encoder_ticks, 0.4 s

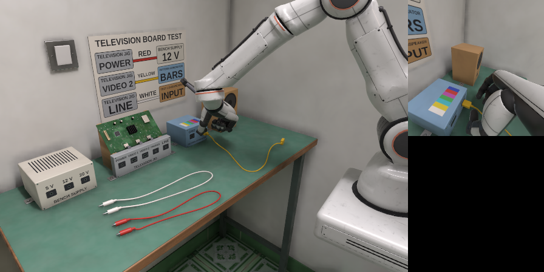R joints -14 26 108 -77 64 139, 681 -27 63, 43 -7 -90, -8 -100 4, 17, tips 24 40 154, 24 94 156, 9 61 106, -14 57 94, -31 55 84. Torso joints 464. Base. Camera 45 789 508, 57 -71 -41, -78 -63 0
1889,2340,3271,1170,2782,3631,17,24,40,154,24,94,156,9,61,106,-14,57,94,-31,55,84,464,0,0,2048

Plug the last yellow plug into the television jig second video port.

1891,2335,3269,1179,2792,3619,15,24,42,154,24,91,156,9,62,106,-14,57,93,-30,55,84,464,0,0,2048
